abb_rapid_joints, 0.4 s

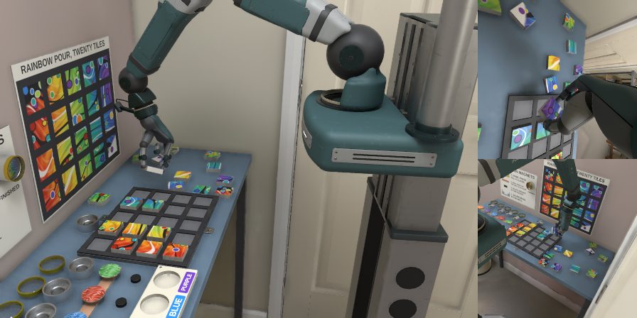R joints 17 59 83 59 116, 539 -122 95, 11 53 -84, -74 -53 -43, 26, tips 15 19 124, 15 75 125, 6 45 63. Torso joints 778. Base. Camera 227 899 593, 7 -91 -41, -100 -9 2
MoveAbsJ [17.1,59.3,83.4,59.3,115.9], vmax, fine, tool0;
g_MoveTo 25.9;
Set_thumb [15.1,18.7,124.3];
Set_index [15.2,74.6,125.1];
Set_middle [6.1,44.6,62.7];
Set_torso [777.7];
Set_base [0.0,0.0,0.0];

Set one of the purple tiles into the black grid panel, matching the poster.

MoveAbsJ [13.2,69.0,71.1,77.4,151.4], vmax, fine, tool0;
g_MoveTo 10.7;
Set_thumb [16.2,29.5,122.1];
Set_index [16.2,64.6,123.5];
Set_middle [6.1,44.7,62.7];
Set_base [0.2,0.0,0.0];
